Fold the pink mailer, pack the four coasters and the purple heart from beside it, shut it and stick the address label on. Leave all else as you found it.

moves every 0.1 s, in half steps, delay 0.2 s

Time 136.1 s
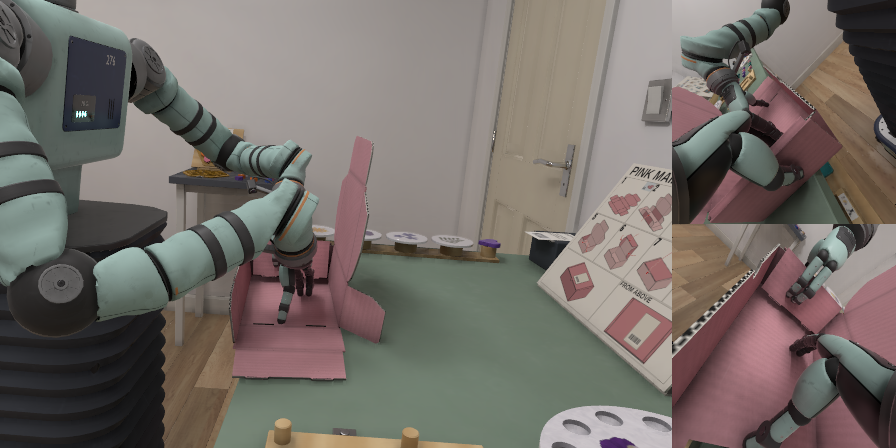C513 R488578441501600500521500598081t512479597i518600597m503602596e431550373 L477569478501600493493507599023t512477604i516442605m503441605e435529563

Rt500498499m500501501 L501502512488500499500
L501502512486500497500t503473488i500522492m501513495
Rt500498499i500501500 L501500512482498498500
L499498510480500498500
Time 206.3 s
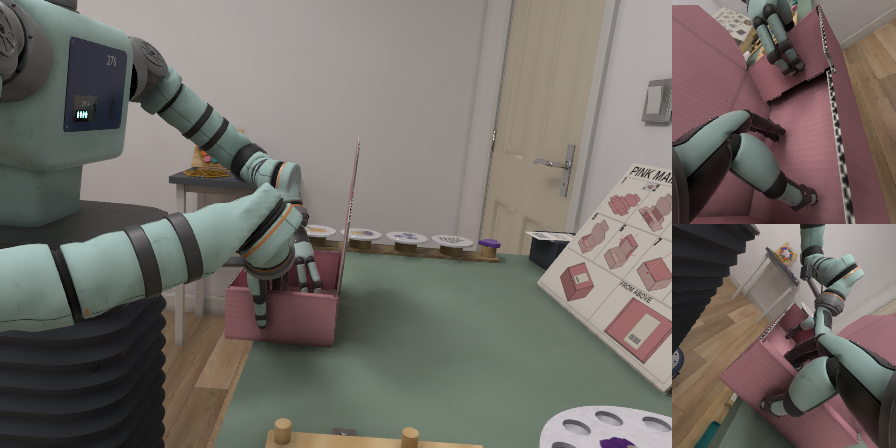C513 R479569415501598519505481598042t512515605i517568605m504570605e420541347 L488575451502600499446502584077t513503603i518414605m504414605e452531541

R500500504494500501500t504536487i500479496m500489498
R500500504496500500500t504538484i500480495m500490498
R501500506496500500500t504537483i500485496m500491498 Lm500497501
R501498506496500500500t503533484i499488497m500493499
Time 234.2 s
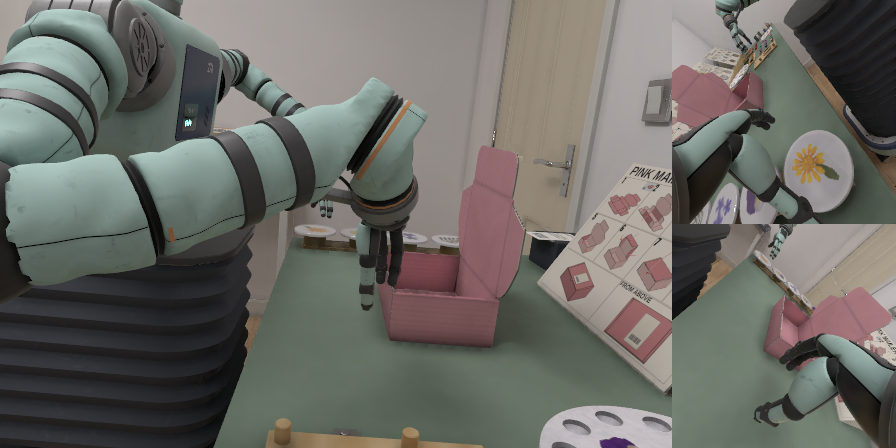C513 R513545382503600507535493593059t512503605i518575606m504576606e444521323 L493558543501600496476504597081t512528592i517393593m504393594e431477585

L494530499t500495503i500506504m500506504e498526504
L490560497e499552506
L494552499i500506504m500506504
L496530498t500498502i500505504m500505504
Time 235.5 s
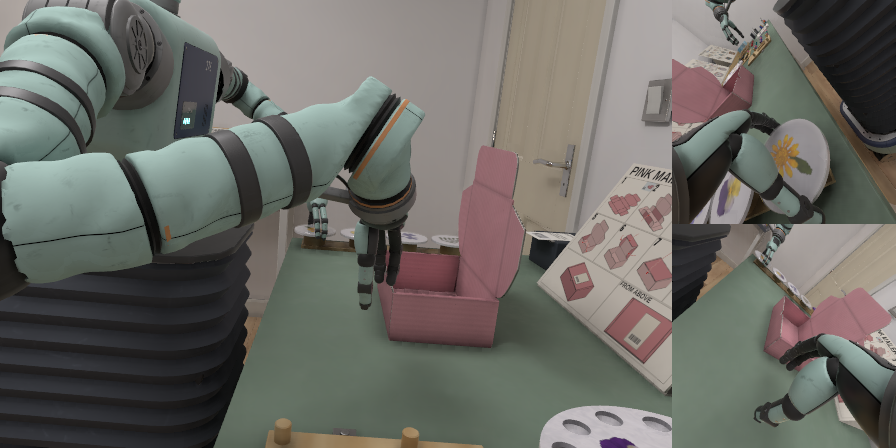C513 R513545382503600507535493593059t512503605i518575606m504576606e444521323 L492570543501600496476504597081t512519599i518404600m504403601e431487585

Lt500495503i500506504m500504503
hold
Lt501500500i500504502m500505503
Lm500506502
Li500503501
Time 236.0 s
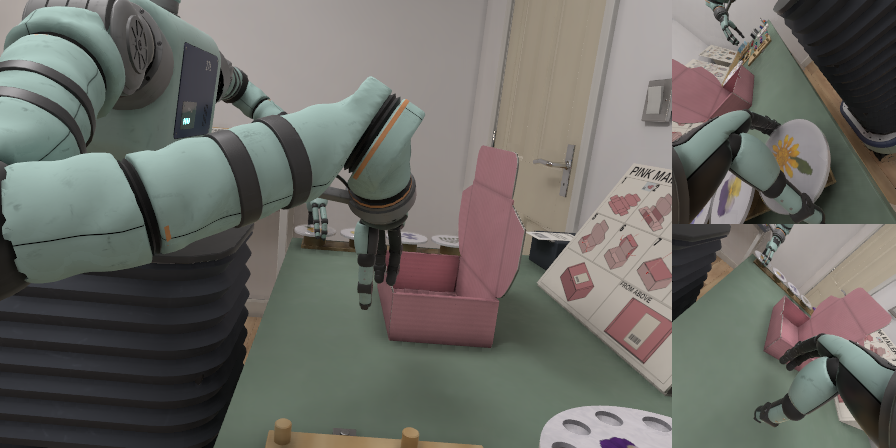C513 R513545382503600507535493593059t512503605i518575606m504576606e444521323 L492570543501600496476504597081t512519600i518405602m504406603e431487585

Lt500489505i500507503m500501500
Lt499483506i500511504m500502500
Lt499476507i500515505m500504501
Lt500475507m500506501
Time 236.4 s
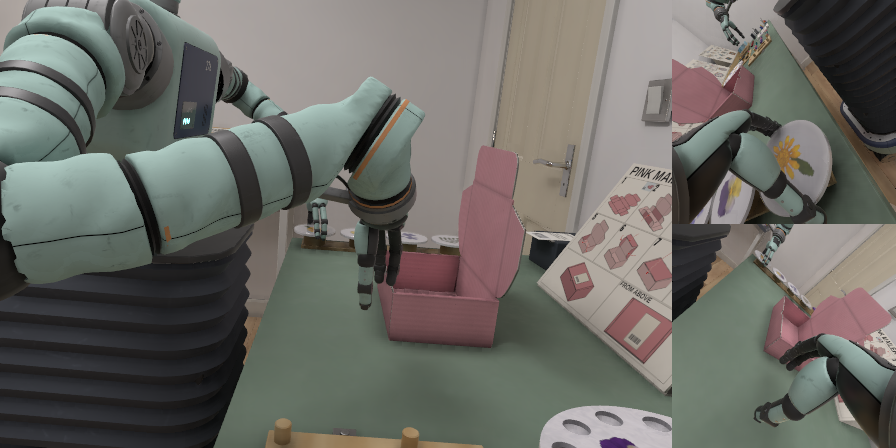C513 R513545382503600507535493593059t512503605i518575606m504576606e444521323 L492570543501600496476504597081t513520599i518406602m504409605e431487585

Lt500477506
Li499515505
hold
hold
hold
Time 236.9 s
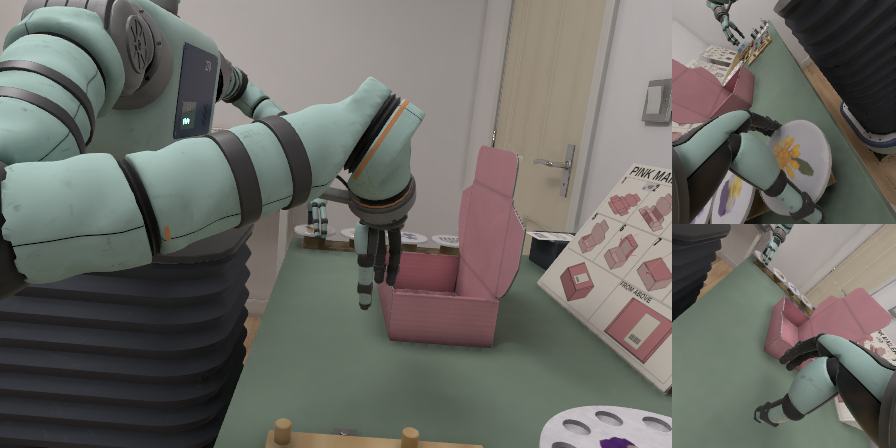C513 R513545382503600507535493593059t512503605i518575606m504576606e444521323 L492569543501600496476504597081t512517600i518406602m504408605e431487585

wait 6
L498496500
L498490500t502479506i498516505
L498484500
L496480500
L498486498t500480505i499513504m501508501
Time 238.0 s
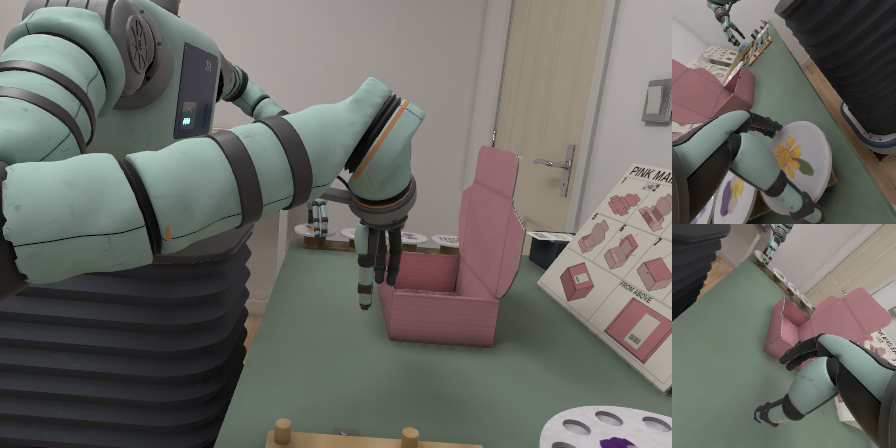C513 R513545382503600507536493593059t512503605i518575606m504576606e444521323 L492568543501600496476504597081t513516601i518408603m503408604e431485585

Lt499487503i500507502
Lt499492501i501505501m500503501
Lt500490501i501507500m500506500
Li500507500
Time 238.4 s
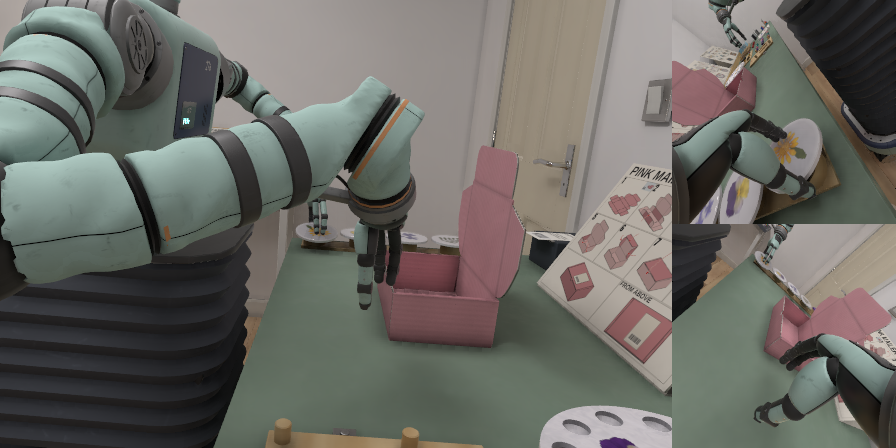C513 R513545382503600507536493593059t512503605i518575606m504576606e444521323 L492566543501600496476504597064t513495607i517422607m504416606e431484585

Lt500495500
L496496502t500502500i500499499m500499499
L495496509t500519497i500485496m500487496
L495494513t498533490i500474490m500478492
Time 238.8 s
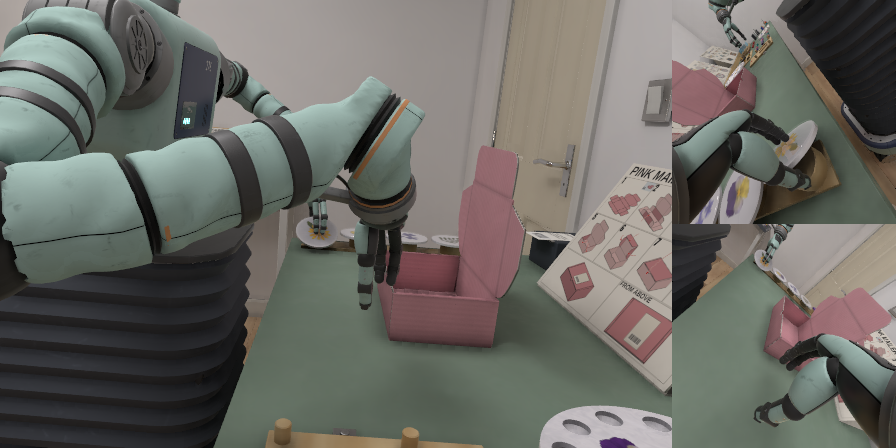C513 R513545382503600507535493593059t512503605i518575606m504576606e444521323 L492566543501600496476504597052t513488607i517427607m504420605e431484585

L495492513t499535486i500474489m500477490
L495490513i501479489m500483492
L495488511t499512492m500491495
L497486508t501505496
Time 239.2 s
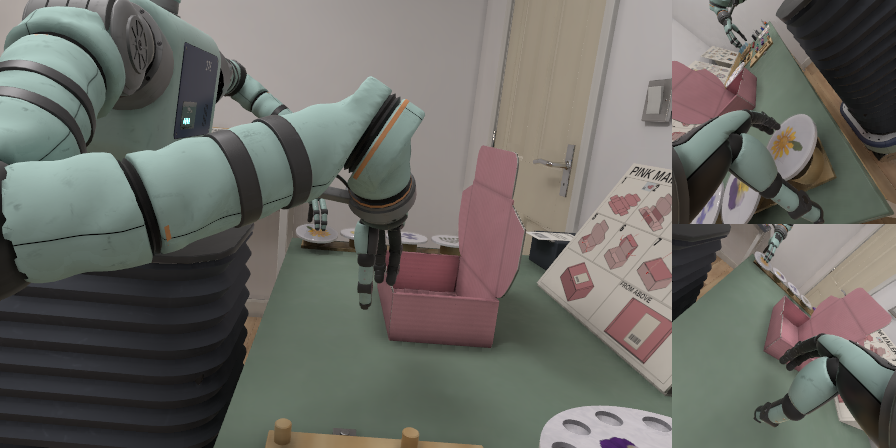C513 R513545382503600507535493593059t512503605i518575606m504576606e444521323 L492565546501600496476504597081t512524596i517399596m504396596e429483585

L497484506t501502498
L496480502
L498478498
L501480488
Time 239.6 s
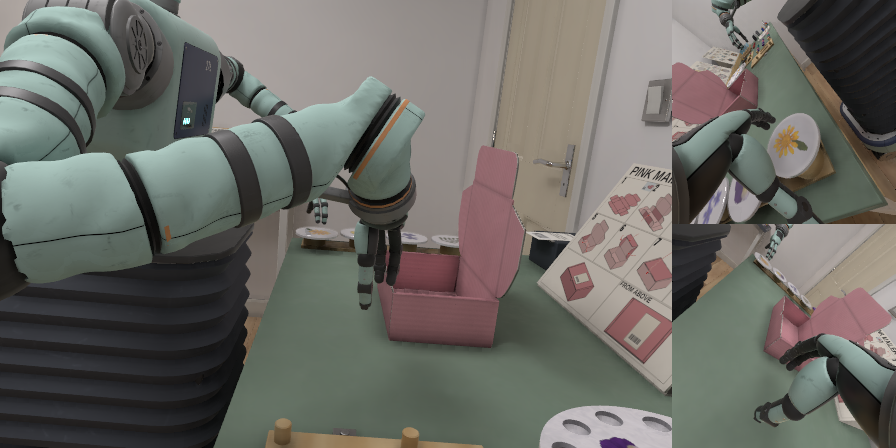C513 R513545382503600507535493593059t512503605i518575606m504576606e444521323 L491562547501600496476504597081t513528592i518393593m504393594e428480585

L505484473e518482498
L509488467
L509492469
L505492475
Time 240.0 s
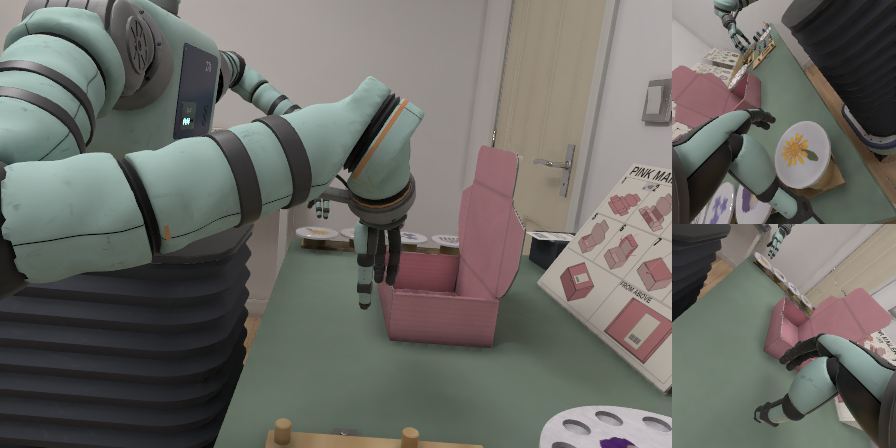C513 R513545382503600507536493593059t512503605i518575606m504576606e444521323 L493559542501600497476504597081t513528592i518393593m504393594e431477585

hold
hold
hold
hold
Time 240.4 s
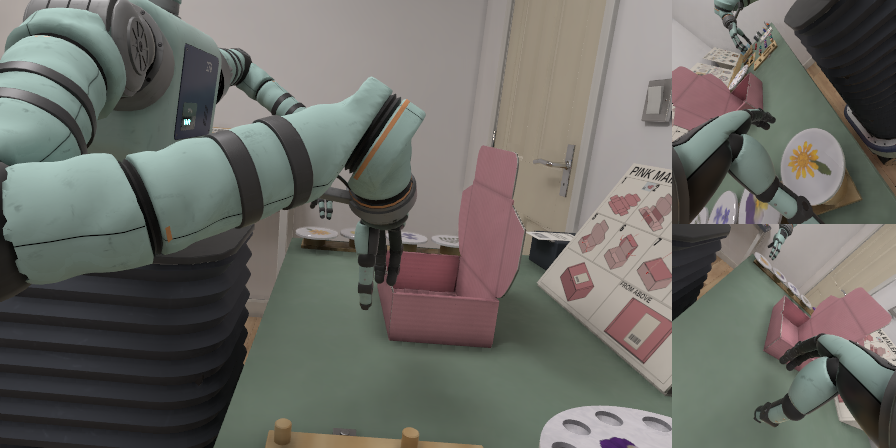C513 R513545382503600507535493593059t512503605i518575606m504576606e444521323 L494558539501600496476504597081t513528592i518393593m504393594e433476585

hold
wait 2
L500498498
hold
hold
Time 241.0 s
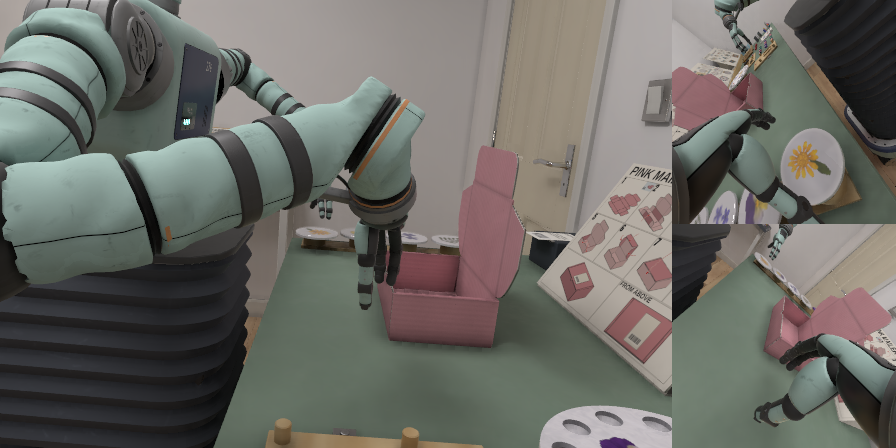C513 R513545382503600507535493593059t512503605i518575606m504576606e444521323 L494559539501600496476504597081t513528592i518393593m504393594e433476585

hold
L497512494t500495503i500504503m500505503
L499526490t500494504i499505503m500503501e506530503
L501534492t500499502i500503502m500502502e499546506
